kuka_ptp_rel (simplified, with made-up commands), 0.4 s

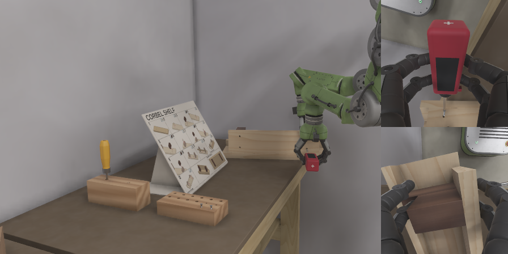R joints 28 -21 53 66 123 136 6, 364 -373 96, -17 -1 -98, -6 100 0, 88, tips 18 -52 147, 18 52 146, -18 52 146, -18 -52 147. L joints -52 -6 17 87 150 107 33, 315 -136 55, 5 -19 -98, 97 25 0, 34, tips 18 28 142, 18 -22 141, -18 -22 140, -18 28 144. Torso joints 829. Base. Camera 102 1188 420, 47 -87 -17, -88 -47 -4

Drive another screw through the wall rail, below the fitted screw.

R: GRIP(88.5)
L: PTP_REL {A1 -0.63, A2 1.66, A3 -0.43, A4 -1.60, A5 0.18, A6 -0.59, A7 0.88}
L: GRIP(18.9)
